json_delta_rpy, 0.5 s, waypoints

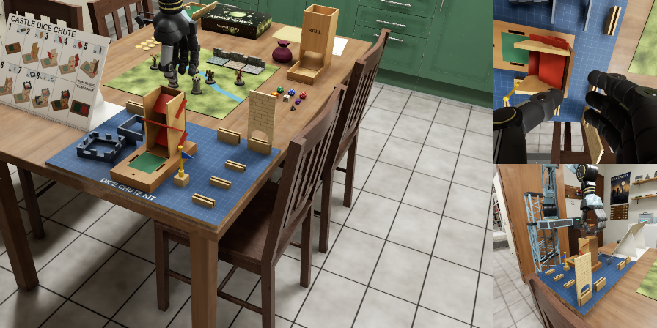R 721 -227 267, 11 -1 -99, 99 3 11, 30, tips 0 -28 176, 30 25 178, 0 25 178, -30 25 178. Base. Camera -424 -832 855, 78 27 -57, 35 -93 5

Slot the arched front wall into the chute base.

{"arm": {"position": {"x": 35.5, "y": -89.7, "z": 15.1}, "rotation": {"roll": -0.1, "pitch": 2.1, "yaw": 32.9}, "grip": 0.47, "thumb": {"thumb_x": 0.0, "thumb_y": -21.9, "thumb_z": 0.1}, "index": {"index_x": 0.0, "index_y": 21.8, "index_z": 0.1}, "middle": {"middle_x": 0.0, "middle_y": 22.8, "middle_z": 0.1}, "ring": {"ring_x": 0.0, "ring_y": 22.7, "ring_z": 0.1}}, "base": {"forward": -0.2, "left": 0.0, "turn_left": 0.0}}
